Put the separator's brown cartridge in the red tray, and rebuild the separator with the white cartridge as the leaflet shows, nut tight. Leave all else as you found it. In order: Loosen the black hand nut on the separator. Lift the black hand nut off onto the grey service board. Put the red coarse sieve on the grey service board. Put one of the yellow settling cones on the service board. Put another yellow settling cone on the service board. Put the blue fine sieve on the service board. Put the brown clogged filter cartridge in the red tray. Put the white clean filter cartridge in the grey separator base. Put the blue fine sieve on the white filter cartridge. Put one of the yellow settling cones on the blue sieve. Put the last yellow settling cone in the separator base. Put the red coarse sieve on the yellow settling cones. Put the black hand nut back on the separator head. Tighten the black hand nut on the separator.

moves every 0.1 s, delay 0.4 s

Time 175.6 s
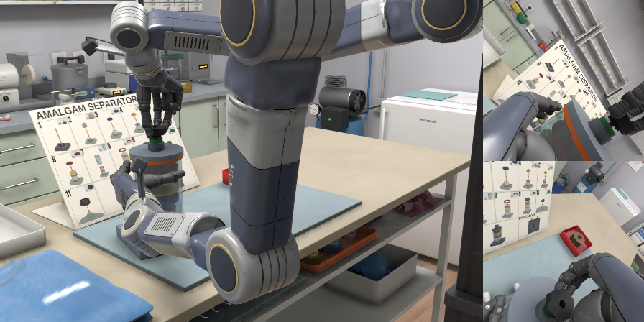C515 R456560529500600500529500596034t516522624i524570626m507572625r490543556l478542551e525518517 L454581525538489592592500462096t515518620i521390622m504388622r488387618l472390598e505574407

hold
hold
hold
R503499500500496500500t500511498i499493499m500495499
R503499500499490500500t500503500i500498500m500499500
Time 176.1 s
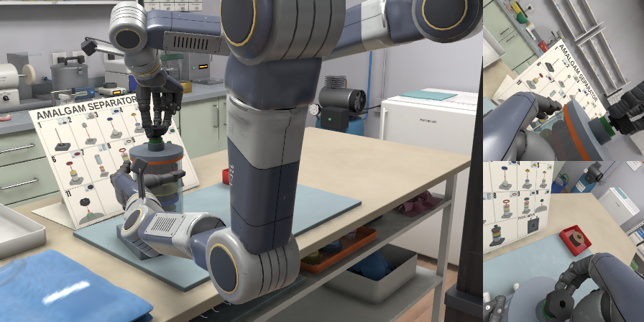C515 R456560529500600501530499595034t515522624i524570625m507572625r490543556l478542551e525518517 L454581525538489592592500462096t515518620i521390622m504388622r488387618l472390598e505574407

R503499500499472500500t500499500i500501500m500501500
R502500500499454500500t499498500i500502500m500503500e535508534
R503500500500445500500t499497500i500503500m500504500
R503500500500443500500t499496500i500505500m500505500
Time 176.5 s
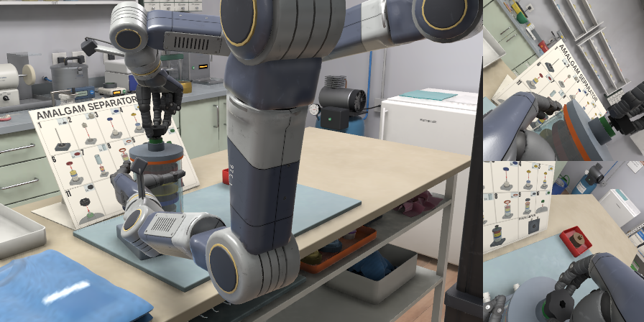C515 R456560529500600501527499596035t516522624i524571626m507572625r490543556l478542551e525518517 L454581525538489592592500462096t515518620i521390622m504388622r488387618l472390598e505574407

R501500499499443501500t499496500i499505500m500503500r500498503l500499501e545506528
R500499498499444501500t499498500r500498506l501498505
R501498498500447501500r500499505e534503516
R501498498500451501500r500500503e526498512
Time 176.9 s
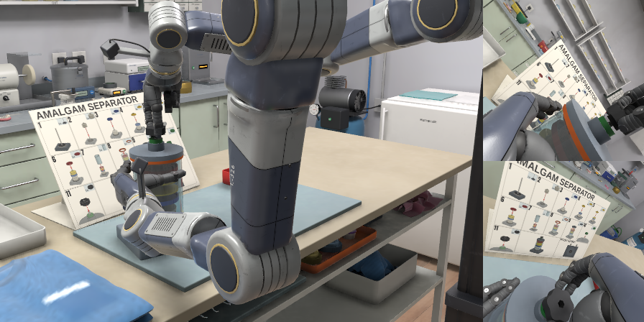C515 R457560529501600500462500593041t516519625i525574626m507576626r490543556l478542551e538521529 L455581525538489592592500462096t515518620i521390622m504388622r488387618l472390598e505574407

R500498499499453501500r500500502l500500504
R500498499499455501500r500500502l500500504
R500499499499456502500r500500502
R500499498499455502500r500500502e486498495
